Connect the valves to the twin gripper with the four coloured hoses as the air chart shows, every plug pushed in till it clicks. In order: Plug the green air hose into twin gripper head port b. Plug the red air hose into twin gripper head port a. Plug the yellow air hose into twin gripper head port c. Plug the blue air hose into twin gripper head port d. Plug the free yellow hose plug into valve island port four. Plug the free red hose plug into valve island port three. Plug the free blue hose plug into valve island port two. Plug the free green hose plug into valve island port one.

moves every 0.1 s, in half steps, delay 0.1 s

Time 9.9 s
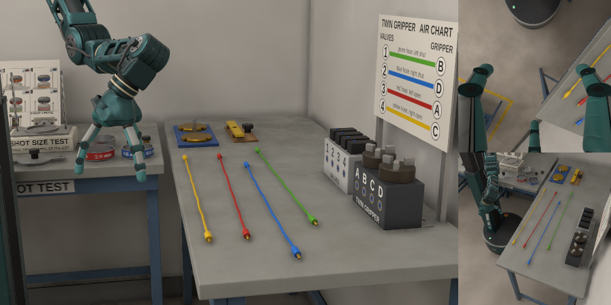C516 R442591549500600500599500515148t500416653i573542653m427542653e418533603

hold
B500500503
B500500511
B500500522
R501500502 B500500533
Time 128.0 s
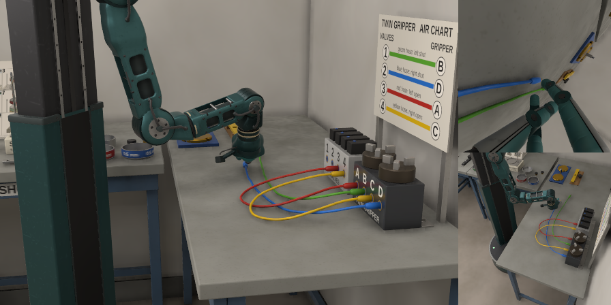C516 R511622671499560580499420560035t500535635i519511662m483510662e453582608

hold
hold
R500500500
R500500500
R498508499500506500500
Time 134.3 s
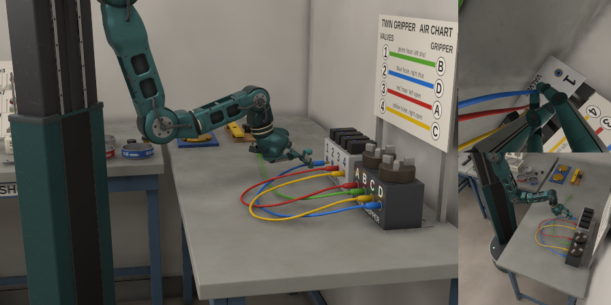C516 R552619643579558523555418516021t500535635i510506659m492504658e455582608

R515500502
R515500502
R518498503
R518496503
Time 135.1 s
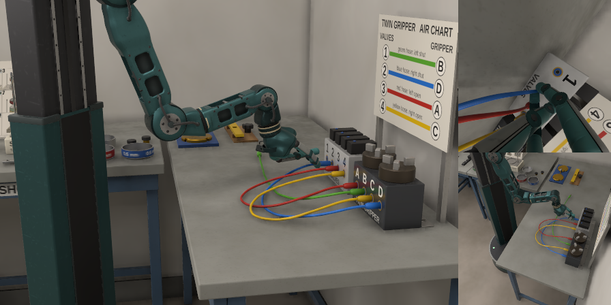C516 R556619644578558522556419516020t500535635i510506659m493504657e460580610

R516496504
R526494504i487493494m513493493
R533492505
R538492507m512493494
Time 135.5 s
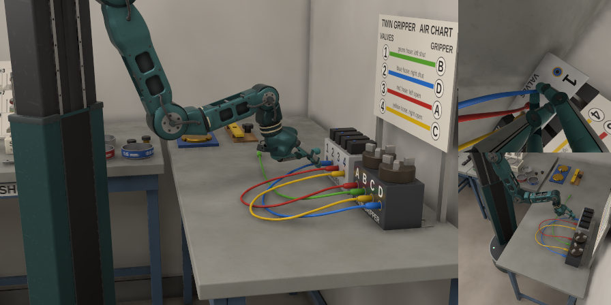C516 R557619644578559522557419516020t500535635i510506659m493504657e461580611

R542490508
R542490506
R542488506i492495496m510494495
R542488508
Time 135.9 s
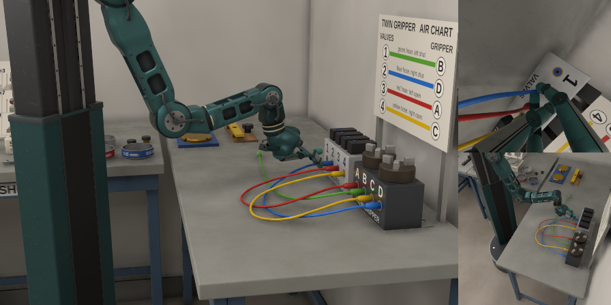C516 R558619644577560522558420517020t500535635i510506659m493504657e464579611

R536490508
R527490506
R514494504
R499496502i493496498
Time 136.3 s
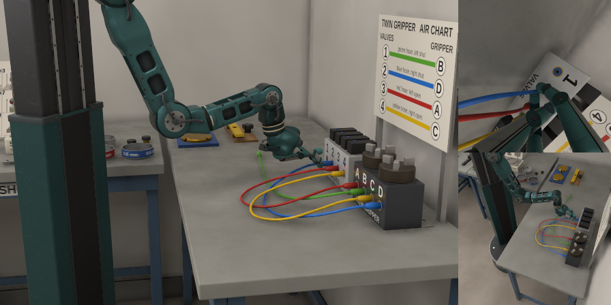C516 R558619644577560522558420517020t500535635i510506658m493504657e463579611

R487498500
R480500498
R482500497
hold
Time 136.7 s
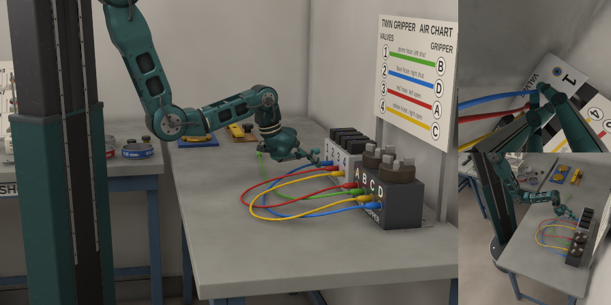C516 R556619644579558522555418516021t500535635i511507660m492504658e460580610

hold
hold
Ri506503500m494503501
hold
Ri506503500m494503500
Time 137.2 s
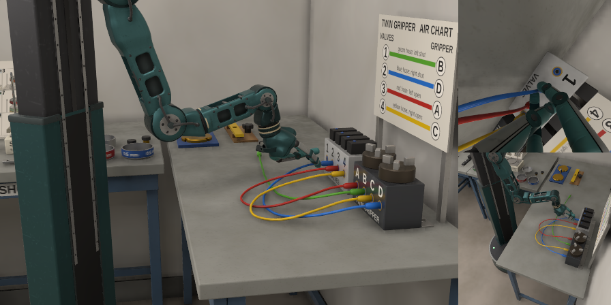C516 R556619644579558522556418516024t500535635i513508659m491505658e459581610

Ri506503500m494503500
Ri506503500m494503500
Ri506503500m494503500
Ri506503499m494503500
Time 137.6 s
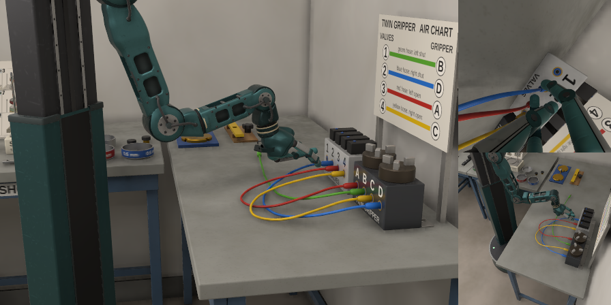C516 R555619644579558522556418516035t500535635i520512659m484509658e459581610

Ri506503499m494503499
Ri505503499m494503499
Ri501501498
Ri499499498m499500498
